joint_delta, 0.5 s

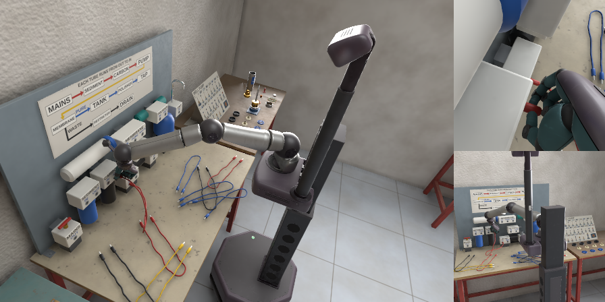R joints -31 78 3 29 -28 71 142, 717 315 178, 35 31 -88, -3 -94 -34, 0, tips 15 40 103, 18 61 107, 6 45 62, -10 43 55, -22 42 51. Torso joints 778. Base. Camera 40 1081 1161, 20 -76 -62, -92 -36 14

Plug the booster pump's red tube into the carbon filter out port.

R502505500490499501495501t506520486i506474483m500500500r500500500l500500500 B500500500
